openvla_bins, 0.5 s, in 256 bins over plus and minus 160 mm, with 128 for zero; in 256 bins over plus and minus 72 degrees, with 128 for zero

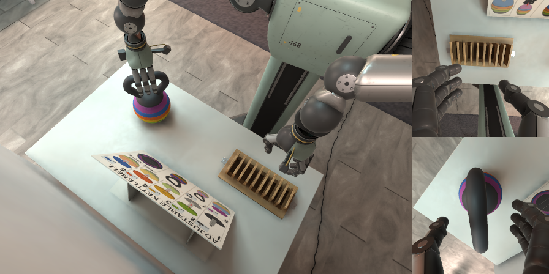R -207 -204 829, -6 42 90, 26 88 -40, 103, tips 0 -64 148, 23 58 147, 0 58 146, -23 58 147. L 212 56 681, -5 44 90, -81 -54 22, 60, tips 0 40 145, 23 -38 146, 0 -38 146, -23 -37 146. Base. Camera 899, 6 -44 -90

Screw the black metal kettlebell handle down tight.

184 145 107 106 122 106 234 128 121 126 128 128 128 128 128 128 128 128 128 128 127 128 128 128 128 122 128 128 128 128 128 128 128 128 128 128 128 128 128 128 128
